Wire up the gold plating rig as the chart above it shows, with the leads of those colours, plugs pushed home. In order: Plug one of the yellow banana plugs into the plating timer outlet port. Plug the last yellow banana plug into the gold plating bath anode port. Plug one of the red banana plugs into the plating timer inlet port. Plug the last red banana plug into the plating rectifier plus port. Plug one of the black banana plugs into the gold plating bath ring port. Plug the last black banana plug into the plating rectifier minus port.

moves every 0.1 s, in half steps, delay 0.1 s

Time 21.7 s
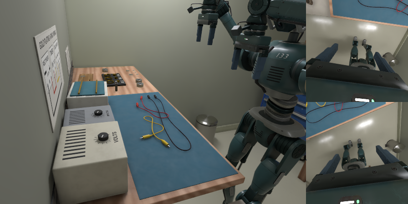C524 R561526492501600500478501597110e595485558 L581541416499600500477500597110e634499363

hold
B503501501
B513505504
B525509507
B536513510
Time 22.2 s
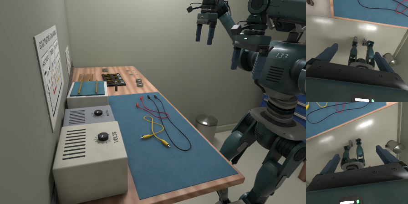C524 R555526486500600499476501597110e589485554 L576540410499600500476500597110e630499359

B545517513
B553520515
B557522516
B557522517
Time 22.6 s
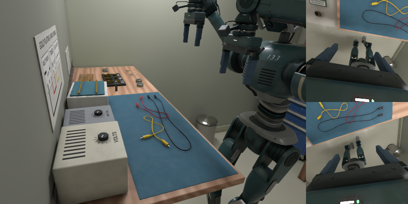C524 R536526469501600499472501596110e566485537 L561540394499600500472500596110e616499345

B555521516
B551519515
B544517513
B535513510
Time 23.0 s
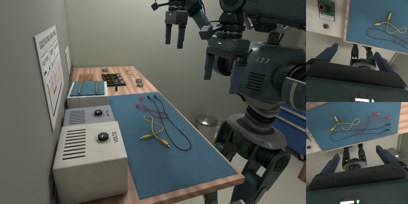C524 R516526449501600500468501595110e543485518 L544541375499600500467499594110e602499329

B524509507
B512504504
hold
hold
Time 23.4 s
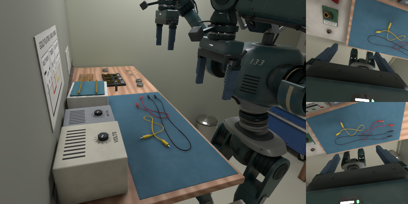C524 R510526443501600500467501594110e537485513 L539541370499600500466499594110e598500324

hold
hold
hold
hold
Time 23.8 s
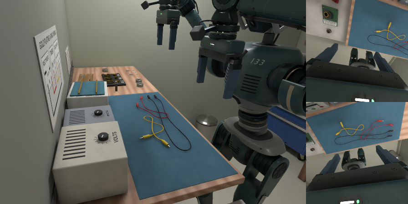C524 R511526444501600500467501594110e537485513 L540541370499600500466500594110e598499324

hold
R494504511 L497506503500494500460
R485510526499500503500 L494514507499488503460
R474518548 L490524513497480503460
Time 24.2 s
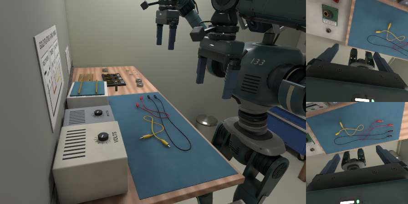C524 R509528447500600499466501594110e537486516 L539543371498600500460500592093e598499324

R468522563499500503500 L488532518498472505460
R460526575500500504500e505530559 L486538519496466506460
R457528579500500504500e509532562 L484540518496466506460
R458528581498500505500e509538562 L484538520496466506460
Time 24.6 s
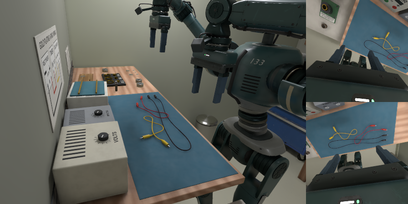C524 R500534464497600498466501594110e537493528 L536551375494600496438500579057e595499326

R456530581499500507500e508542560 L484538520496464506460
R456530581e502552556 L484538520493464505468
R460530580500500504500e499558550 L484540520493464505500
R460528575500500504500 L484540520495464504500
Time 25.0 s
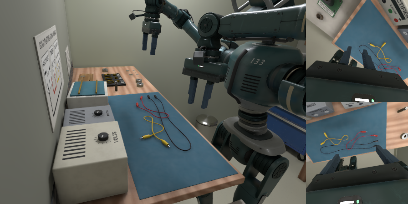C524 R492540480493600497466501594110e538504541 L532559379493599490421500561025e589497331

R464522565500500504500 L484538520495466504500
R476516547 L484540520493466505500e467488536
R485510530501500502500 L484540520493464503500e466488538
R491504515 L484538520494464502500e464494539
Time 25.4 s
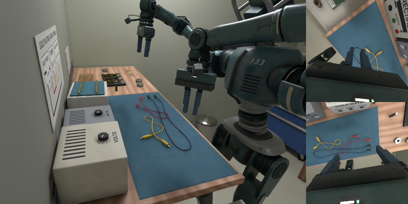C524 R486544491491600497466500594110e539510546 L529568384494598484407500538020e581495339

R497502503 L484540520494466502500
L484538518493466503500
L484538520493464503500
L484540520492464501500
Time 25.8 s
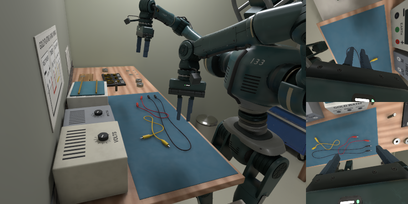C524 R486544492491600497466500594110e539511546 L525576388497597478401500512020e573495348

L484540520494466500500
L484538520494466500500
L484538520494464500500
L483538522493464499500
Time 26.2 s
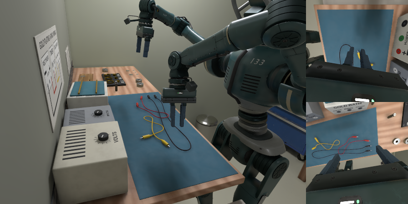C524 R486544492491600497466500594110e539511546 L521586394505596472402500481020e564499357

L483536522493466499500
L482534525493466499500e468524548
L480534526493466499500e471526549
L481540523495468498500e470538541
